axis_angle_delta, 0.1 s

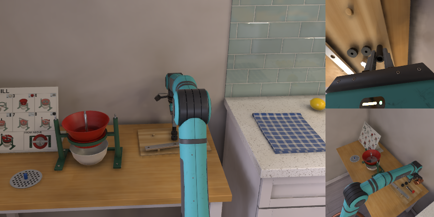R 840 -125 53, 0 0 -100, 99 -17 0, 20. Camera -682 284 902, 88 -20 -44, -23 -97 0

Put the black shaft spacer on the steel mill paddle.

position: 0.0 0.0 1.0; rotation: -0.51 -0.86 0.00 0.1; gripper: 0.0
